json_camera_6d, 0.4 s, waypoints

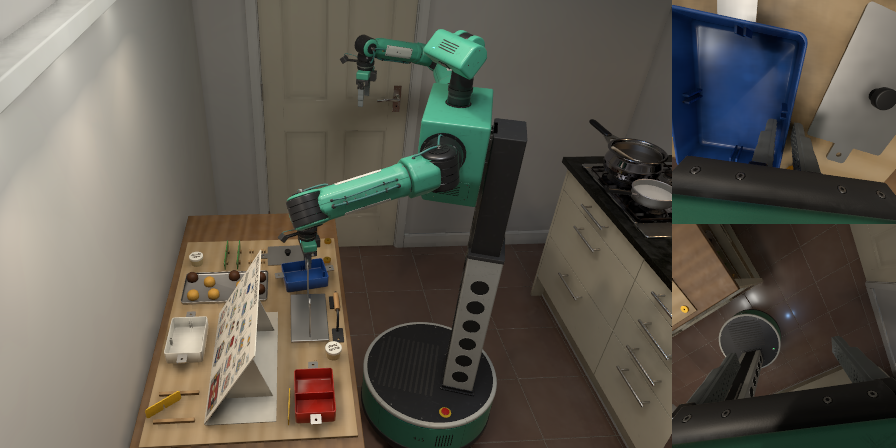R 111 -506 2215, -2 82 57, 25 -55 80, 110. L -103 143 2001, -2 82 58, -25 -56 79, 18. Base. Camera 1308, 2 -82 -57
{"right": {"position": [0.111, -0.506, 2.215], "rotation": [-0.968, -0.158, 0.194, 0.250, -0.552, 0.796], "gripper": 0.110}, "left": {"position": [-0.103, 0.143, 2.001], "rotation": [-0.968, 0.129, -0.215, -0.250, -0.563, 0.788], "gripper": 0.018}, "base": [0.000, 0.000, 0.000]}

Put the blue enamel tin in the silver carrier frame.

{"right": {"position": [0.112, -0.506, 2.214], "rotation": [-0.968, -0.159, 0.193, 0.250, -0.552, 0.795], "gripper": 0.110}, "left": {"position": [-0.104, 0.143, 2.001], "rotation": [-0.968, 0.128, -0.216, -0.250, -0.565, 0.787], "gripper": 0.000}, "base": [0.000, 0.000, 0.000]}
